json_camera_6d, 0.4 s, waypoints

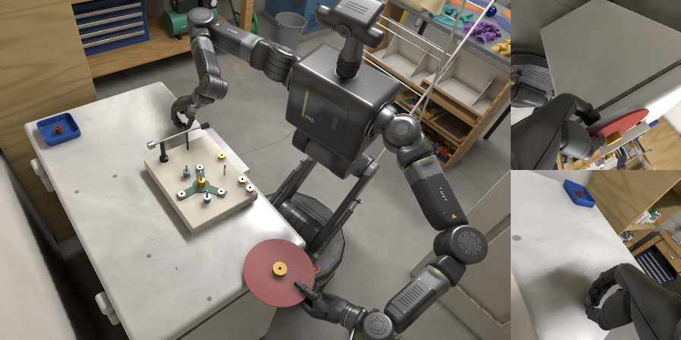R -252 -158 1272, -10 65 75, -92 -36 18, 14, tips 15 33 124, 23 63 125, 7 62 125, -10 40 63, -21 40 56. L 108 306 946, -72 -67 17, 28 -50 -82, 10, tips 15 -35 124, 23 -60 125, 6 -60 125, -10 -43 56, -22 -41 51. Base. Camera 1756, 10 -65 -75
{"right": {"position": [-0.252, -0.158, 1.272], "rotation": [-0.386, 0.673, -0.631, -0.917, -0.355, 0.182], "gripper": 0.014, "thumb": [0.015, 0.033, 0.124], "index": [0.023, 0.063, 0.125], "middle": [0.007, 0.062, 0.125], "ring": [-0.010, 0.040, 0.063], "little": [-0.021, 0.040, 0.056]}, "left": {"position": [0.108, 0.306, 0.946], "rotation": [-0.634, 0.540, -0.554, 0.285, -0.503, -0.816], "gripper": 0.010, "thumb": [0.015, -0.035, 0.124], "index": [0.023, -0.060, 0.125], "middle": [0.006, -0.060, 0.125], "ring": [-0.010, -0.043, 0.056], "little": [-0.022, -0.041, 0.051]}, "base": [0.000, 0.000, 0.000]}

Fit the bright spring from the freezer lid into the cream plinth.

{"right": {"position": [-0.238, -0.195, 1.214], "rotation": [-0.385, 0.672, -0.632, -0.917, -0.355, 0.181], "gripper": 0.000, "thumb": [0.016, 0.041, 0.122], "index": [0.023, 0.060, 0.124], "middle": [0.006, 0.058, 0.124], "ring": [-0.010, 0.040, 0.060], "little": [-0.020, 0.041, 0.054]}, "left": {"position": [0.108, 0.304, 0.945], "rotation": [-0.635, 0.539, -0.554, 0.294, -0.495, -0.818], "gripper": 0.000, "thumb": [0.021, -0.080, 0.096], "index": [0.018, -0.029, 0.107], "middle": [0.004, -0.034, 0.109], "ring": [-0.010, -0.044, 0.056], "little": [-0.021, -0.041, 0.052]}, "base": [0.000, 0.000, 0.000]}
